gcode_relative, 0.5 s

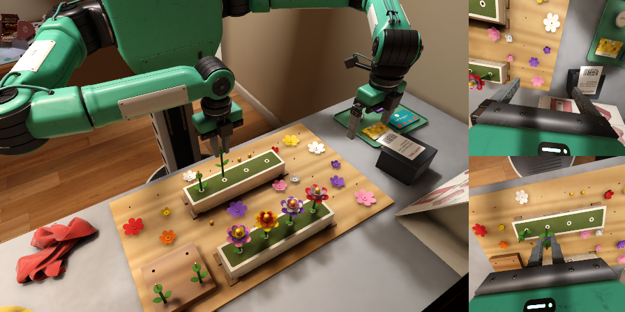R 485 -36 177, 0 0 -100, -1 100 0, 17. L 634 316 206, 0 0 -100, 0 100 0, 110. Base. Camera 1005 -261 709, -64 32 -70, 49 87 -5

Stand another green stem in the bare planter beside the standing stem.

T1 G91 G1 X1.0 Y1.6 Z-29.3 A0.0 B0.0 C0.0 S14.7
